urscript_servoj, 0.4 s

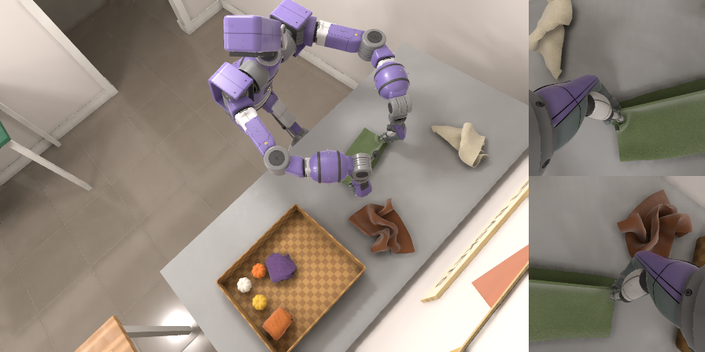R joints 106 26 -80 65 76 -87 59, 585 -132 45, -54 21 -82, 76 -30 -57, 0, tips 14 39 126, 19 51 126, 3 50 126, -13 47 122. L joints 109 26 -88 70 80 -84 64, 570 105 45, -54 -20 -82, -77 -29 57, 0, tips 15 -42 126, 19 -54 127, 4 -53 127, -12 -47 122. Torso joints 388. Base. Camera 817 -632 1311, -40 22 -89, 76 62 -19
servoj([1.8416, 0.4622, -1.4035, 1.1265, 1.3180, -1.5142, 1.0290]) # right
rq_move(255) # right
set_thumb([0.014, 0.039, 0.126]) # right
set_index([0.019, 0.051, 0.126]) # right
set_middle([0.003, 0.050, 0.126]) # right
set_ring([-0.013, 0.047, 0.122]) # right
servoj([1.9014, 0.4595, -1.5319, 1.2168, 1.3983, -1.4578, 1.1257]) # left
rq_move(255) # left
set_thumb([0.015, -0.042, 0.126]) # left
set_index([0.019, -0.054, 0.127]) # left
set_middle([0.004, -0.053, 0.127]) # left
set_ring([-0.012, -0.047, 0.122]) # left
set_torso([0.388])
set_base([0.000, 0.000, 0.0000])

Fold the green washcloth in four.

servoj([1.8242, 0.4183, -1.4026, 1.0234, 1.3067, -1.4777, 0.9818]) # right
set_thumb([0.018, 0.066, 0.115]) # right
set_index([0.019, 0.036, 0.120]) # right
set_middle([0.004, 0.042, 0.122]) # right
set_ring([-0.012, 0.048, 0.122]) # right
servoj([1.8774, 0.4235, -1.5319, 1.1345, 1.3853, -1.4301, 1.0910]) # left
set_thumb([0.018, -0.070, 0.115]) # left
set_index([0.020, -0.037, 0.120]) # left
set_middle([0.005, -0.043, 0.122]) # left
